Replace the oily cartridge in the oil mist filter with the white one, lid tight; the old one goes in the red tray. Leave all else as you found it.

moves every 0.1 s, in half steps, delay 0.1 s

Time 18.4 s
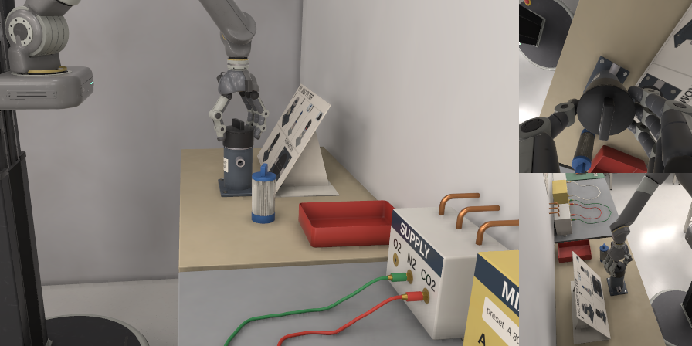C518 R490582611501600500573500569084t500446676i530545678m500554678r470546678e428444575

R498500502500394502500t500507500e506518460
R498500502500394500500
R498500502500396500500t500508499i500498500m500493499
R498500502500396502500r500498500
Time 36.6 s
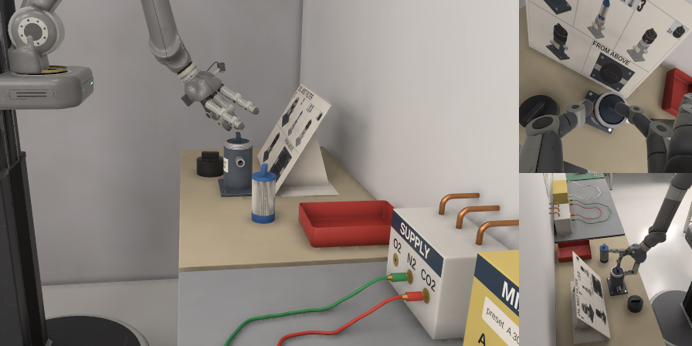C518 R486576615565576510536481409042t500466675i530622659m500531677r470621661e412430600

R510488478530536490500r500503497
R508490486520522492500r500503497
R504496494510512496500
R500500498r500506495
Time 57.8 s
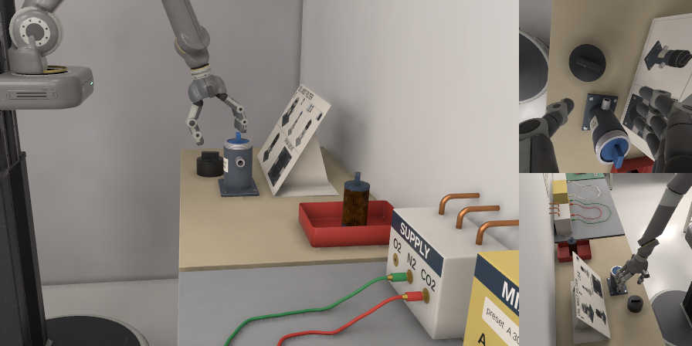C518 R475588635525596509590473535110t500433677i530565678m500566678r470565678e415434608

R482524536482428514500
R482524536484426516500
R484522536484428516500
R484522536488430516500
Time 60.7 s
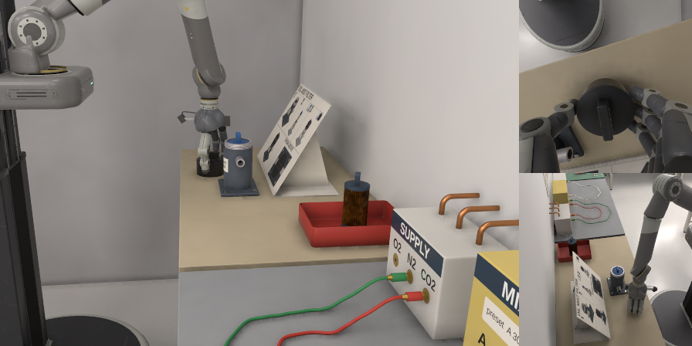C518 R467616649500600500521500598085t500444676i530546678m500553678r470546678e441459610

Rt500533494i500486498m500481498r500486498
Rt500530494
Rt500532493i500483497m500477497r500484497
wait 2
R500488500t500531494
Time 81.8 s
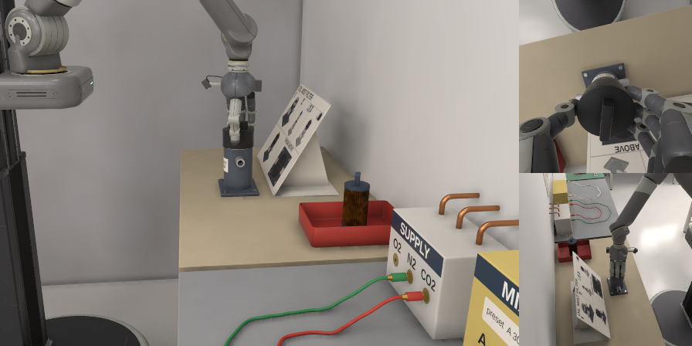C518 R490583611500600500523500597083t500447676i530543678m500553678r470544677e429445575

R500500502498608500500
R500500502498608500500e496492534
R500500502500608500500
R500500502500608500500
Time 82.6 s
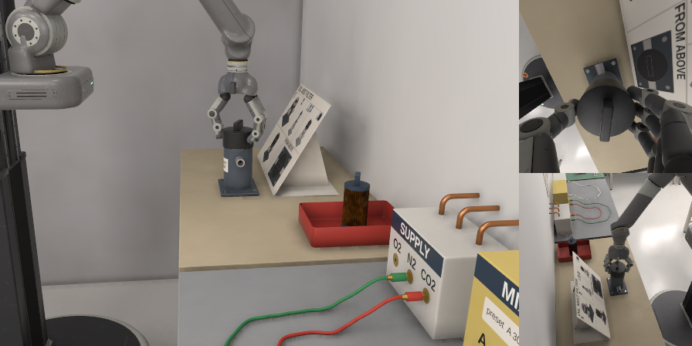C518 R490583611500600500591500458083t500447676i530543678m500553678r470544677e426440593

R500500500500606500500
R500500500500606500500
R500500500500606502500
R500500500500606502500e498502532
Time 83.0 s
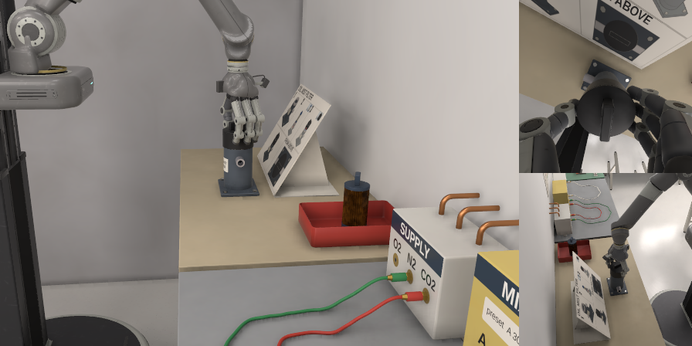C518 R490583611500600500531500405083t500447676i530543678m500553678r470544678e425440602

R500500500500606500500
R498500498500606500500
R498500500500606500500
R498500500500606500500
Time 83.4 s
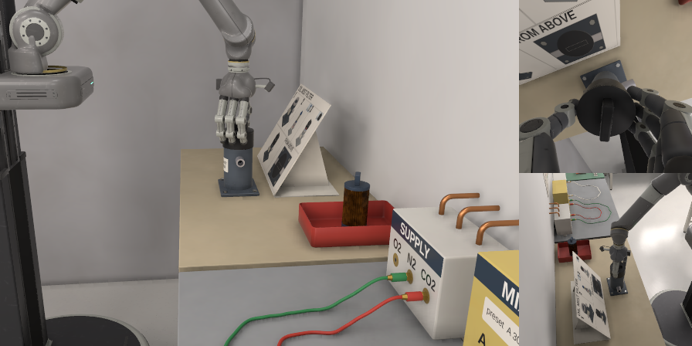C518 R490583611500600500461500408083t500447675i530543678m500553678r470544678e424440608

R498500500500606500500
R498500500500606500500e496506534
R498500500500606500500
R496500500500602500500
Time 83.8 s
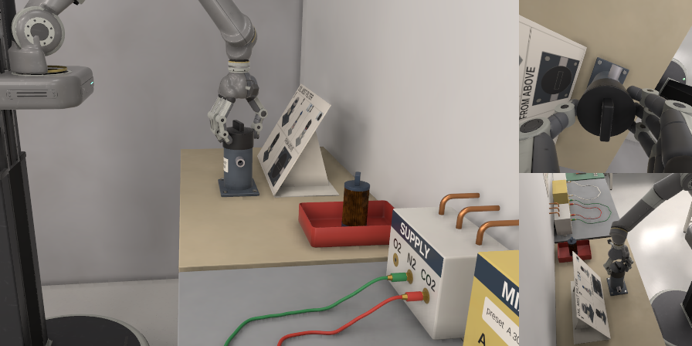C518 R491583611500600500403500476083t500447675i530543678m500553678r470544678e423442619

R496500500500572500500e492510538
R496500508502540500500t500532494i500493499r500484498e494508532
R498500512500522500500t500531494i500497499e494506524
Rt500530495i500499499e496502514
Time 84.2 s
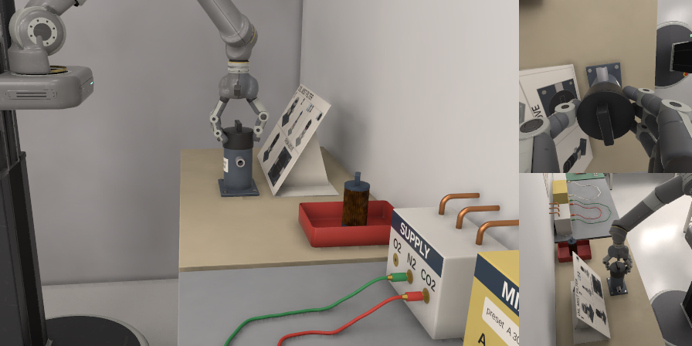C518 R490583609500600499400500507081t500448675i530536677m500552678r470547678e422444624

R498498516
Rt500528496i500499500m500478498
R498500514t500521498i500499500m500483499r500486499
Rt500507500i500499500m500494500r500495500
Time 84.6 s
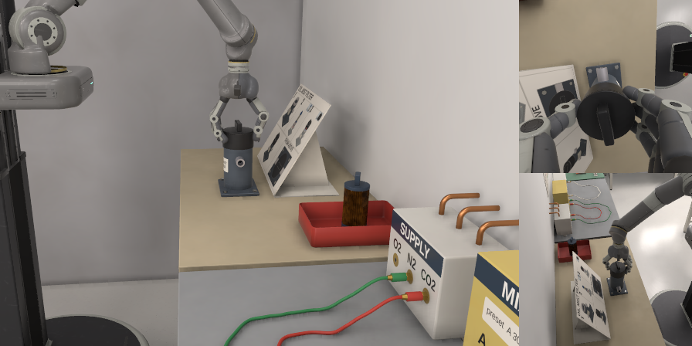C518 R491583609500600499400500506081t500448675i530537677m500552678r470547678e422444624

Rt500499500i500501500m500501500r500501500
R498500516t500498500i500503500m500502500r500502500
Rt500497500i500505500m500503500r500503500
R498500518502508500500t500496500i500506500m500504500r500503500
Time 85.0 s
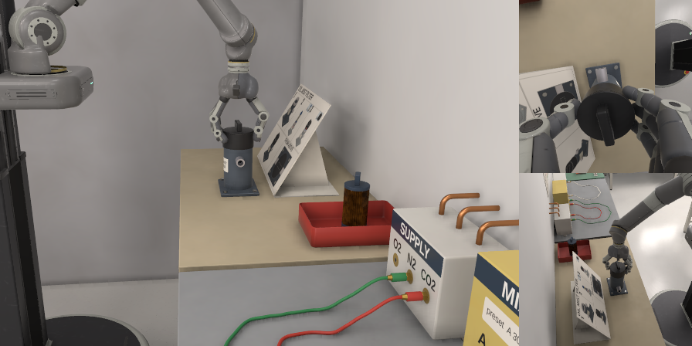C518 R490583609500600499400500510086t500446676i530536677m500555678r470550678e422444625

Rt500493500i500522500m500507500r500507500
Rt500496500i500526500m500504500
Rt500498500i500520499m500499500r500504500
R500500496i500505500
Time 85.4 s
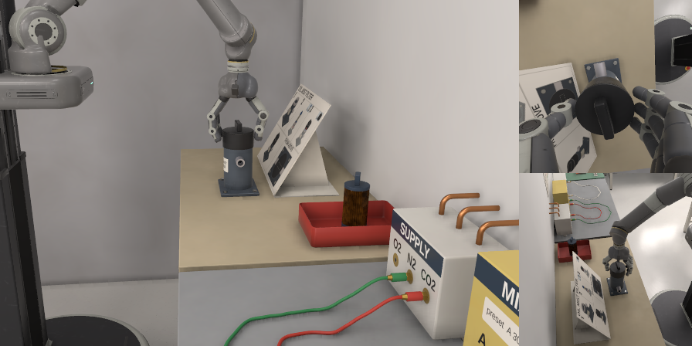C518 R490583612500600500401500512095t500441676i530559678m500560678r470556678e422444626

R500498494t500496500i500502500m500502500r500505500
R500488498t500487500i500509501m500511500r500513500
R500474500t500484500i500513500m500515500r500516500
R500450500i500510500
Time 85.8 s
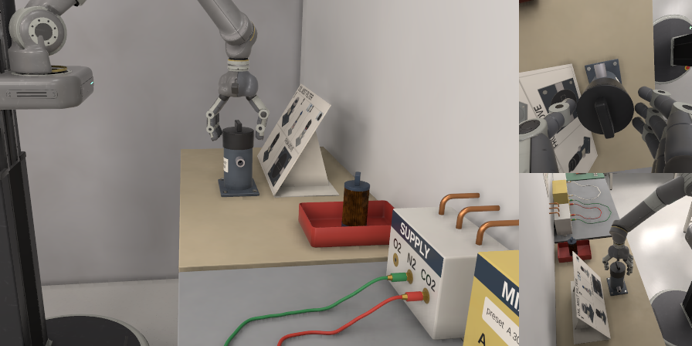C518 R490580611500600500401500512113t500431676i530568678m500568679r470568678e420443625

R496430502500498500500
R486424500500490494500
R476432496500478490500
R468450494500472488500
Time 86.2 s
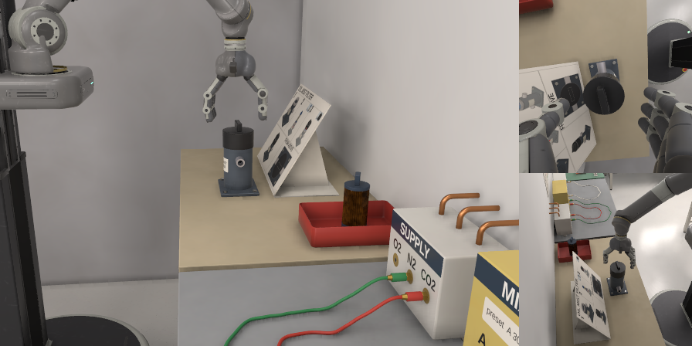C518 R488567611504600500400504507124t500426676i530572678m500573678r470573678e412436623

R466466496500470486500
R466474496498470486500
R464474496498470486500
R464474496498470484500
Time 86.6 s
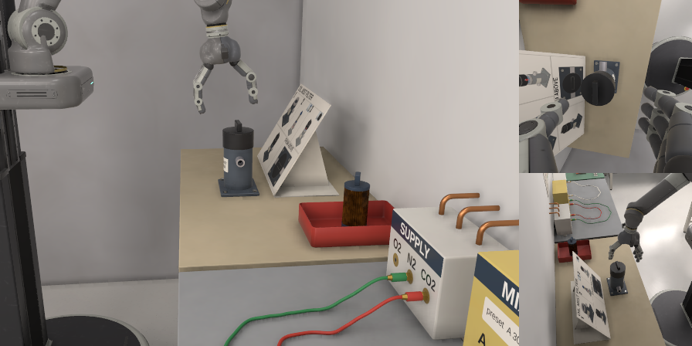C518 R480558610516599502403516480125t500425676i530572678m500573678r470573678e395424612

R466476494496470484500
R472480494496476488500
R480486498496484492500
R490492500498492496500
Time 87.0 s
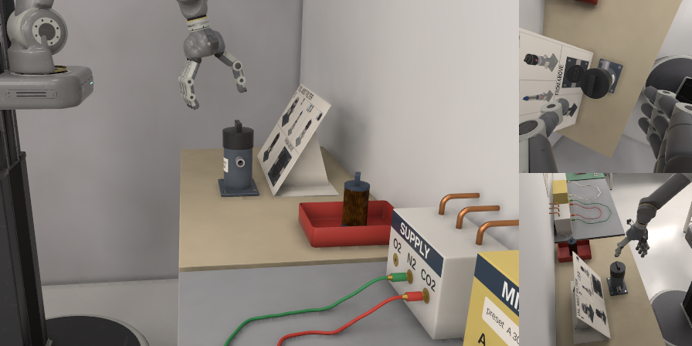C518 R475554609525597504410524464125t500425676i530572678m500573678r470573678e386420605

R498498500
hold
hold
hold
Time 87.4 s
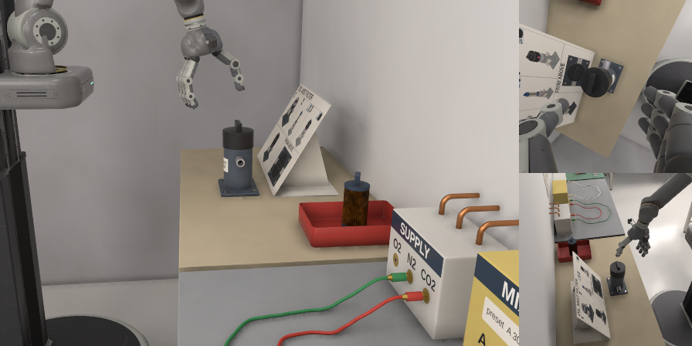C518 R474553609526597504411525462125t500425676i530572678m500573678r470573678e383419604

hold
hold
hold
hold
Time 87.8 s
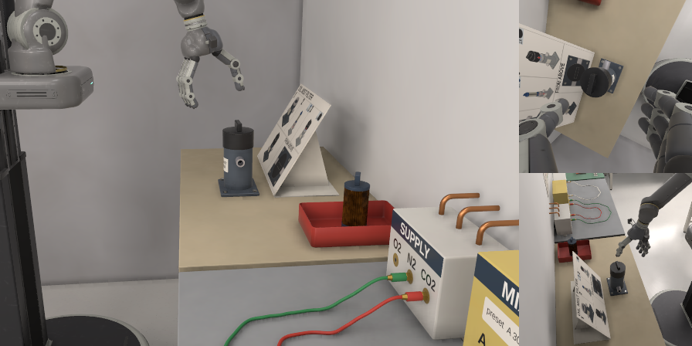C518 R474553609526597504411525462125t500425676i530572678m500573678r470573678e384419604

hold
hold
hold
hold
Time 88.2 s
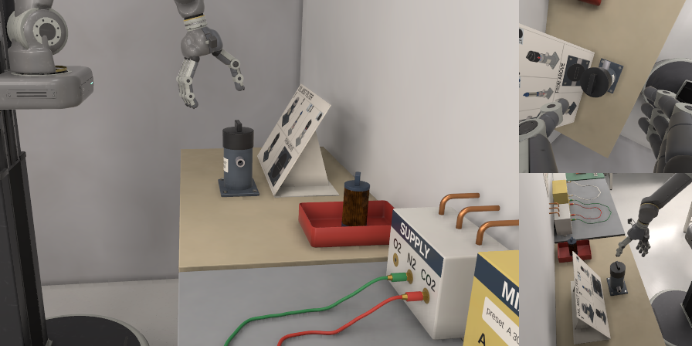C518 R474553609526597504411525462125t500425676i530572678m500573678r470573678e384419604

done
